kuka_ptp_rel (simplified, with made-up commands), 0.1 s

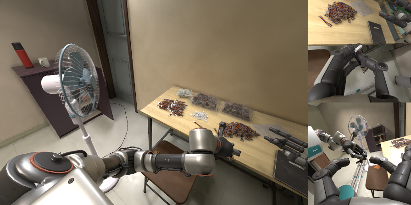R joints 87 36 -129 63 27 86 158, 634 -155 991, -23 97 7, 93 24 -26, 45, tips 0 -32 129, 23 102 129, 0 30 131, -23 102 130. L joints 36 15 -57 122 12 -78 152, 589 -25 914, 67 -46 -58, -30 -88 36, 0, tips 0 0 140, 23 -3 146, 0 -12 149, -23 2 143. Torso joints 634. Base. Camera 123 52 1383, 67 49 -55, 59 -81 0

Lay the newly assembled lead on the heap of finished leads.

R: PTP_REL {A1 -0.14, A2 -0.23, A3 -0.02, A4 -0.43, A5 0.10, A6 0.19, A7 0.09}
R: GRIP(45.1)
L: PTP_REL {A1 0.02, A2 0.02, A3 0.06, A4 -0.18, A5 0.12, A6 0.15, A7 -0.05}
SET_base({forward -0.3, left 30.1, turn_left -3.38})
